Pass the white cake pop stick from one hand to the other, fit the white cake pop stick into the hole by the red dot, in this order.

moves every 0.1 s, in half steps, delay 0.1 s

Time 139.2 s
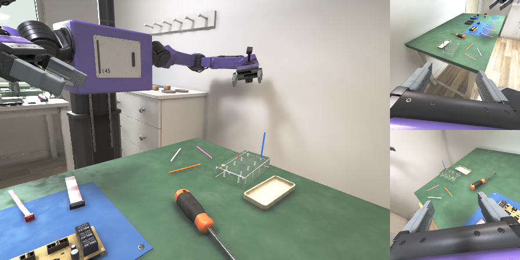C516 R443514357588546513511506401094e323511387 L555515478476537410408522533094e503495581

hold
L494502494502500500500
L485508483506498500491
L465516465514496499500
L446526446522494499492
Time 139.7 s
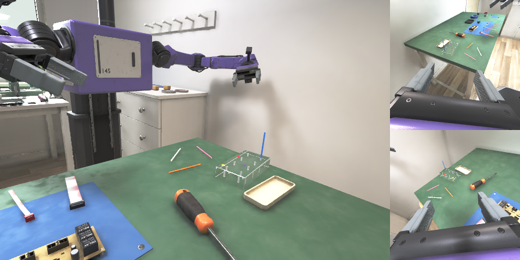C516 R443514357588546513511506401094e323511387 L553516476477539411408521533085e503495581

L429532429528492499500
L421538421530492499493
L417540416532492497500
L417542416532492497492
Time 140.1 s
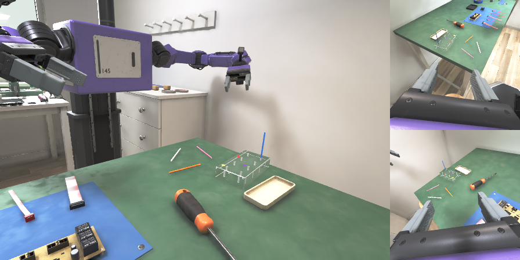C516 R443514357588546513511506401094e323511387 L541522463481554418407516532070e505492579

L415542418532490497500
L415540418532490497493
L415538418532490497500
L415538416534490499492
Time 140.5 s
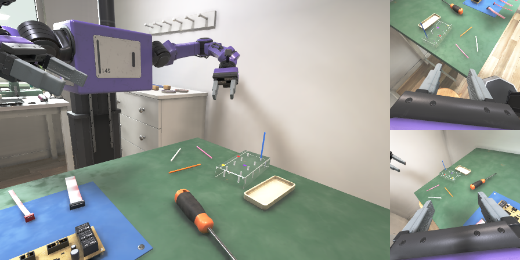C516 R443514357588546513511506401094e323511387 L526529448486570430405511530055e513475568

L415538418534490499500e491350323
L417538418532492499493e460356304
L419538421532492497500e430376297
L419538421532490497494e412412304
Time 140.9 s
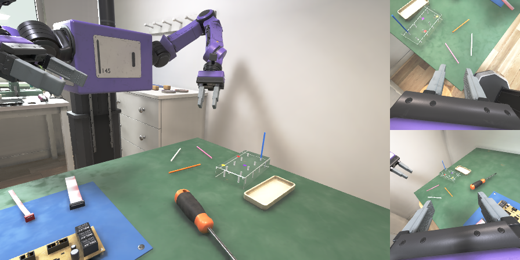C516 R443514356588546513511506401094e323511387 L511537432489583445404505527040e513449538

L421544425530490497500e406446318
L427554431528492497497e405476336
L438564441522494499500e416500356
L452576452518494499500e431522377
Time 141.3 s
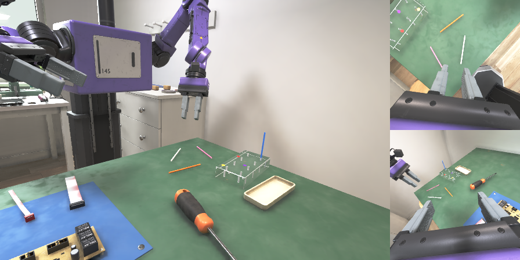C516 R443514356588546513511506401094e323511387 L497545419493592462402501522031e498437504

L467570467512496499500e450528408
L479556479e465526436
L490530490502498500500e477514465
L496514496e489506484
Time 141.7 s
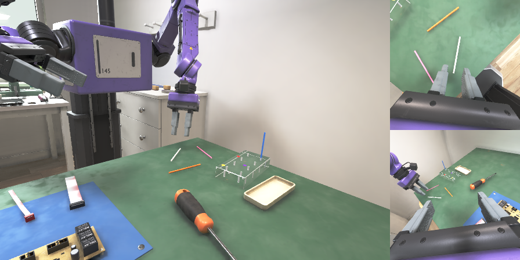C516 R443514356588546513511506401094e323511387 L491557413494595469402500520031e488441486

L500502498500500500500e496502496
L500500500e500502500
hold
L500500500500500500496
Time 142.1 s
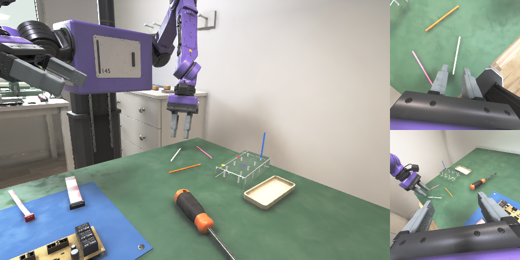C516 R443514356588546513511506401094e323511387 L491558413494595469402500520031e486442483

L500506498
L498516496500500500496
L498530492
L496540490
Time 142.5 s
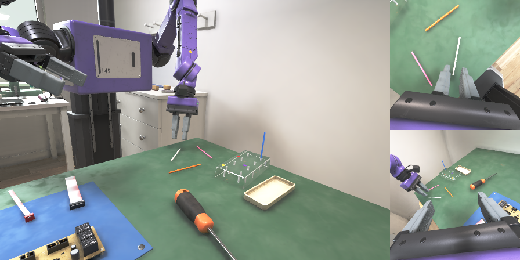C516 R443514357588546513511506401094e323511387 L491560412494595469402500520023e486443483

L499540488
L498536490500500500497
L498526492
L498516496500500500494
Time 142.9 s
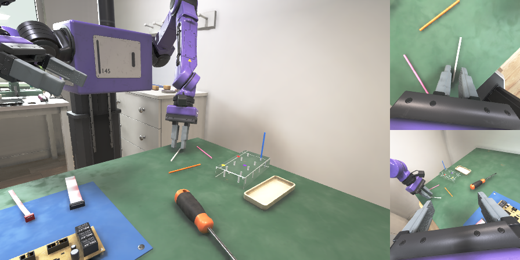C516 R443514356588546513511506401094e323511387 L491567410494595469402500520020e487448478

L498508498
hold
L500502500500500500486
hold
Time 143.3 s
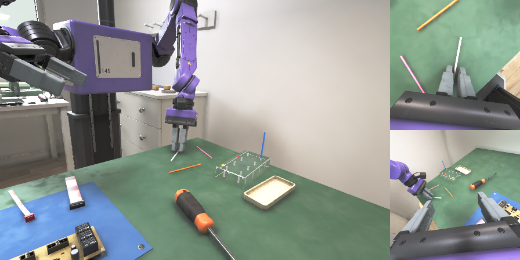C516 R443514357588546513511506401094e323511387 L491568410494595469402500520003e487449477

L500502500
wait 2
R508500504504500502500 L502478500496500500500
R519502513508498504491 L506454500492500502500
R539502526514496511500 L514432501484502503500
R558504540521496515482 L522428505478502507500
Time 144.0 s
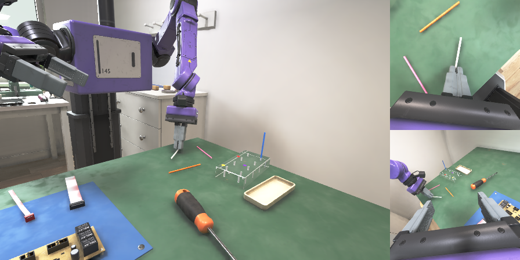C516 R444514357587547514512508401094e323510386 L491565409494594467402500520003e487447479

R576504551529494521500 L528430507470504509500
R586506558533494523491 L532434505466504509500
R588504558533494523500 L534438505464504508500
R588506558533494523491 L534438505464502510500
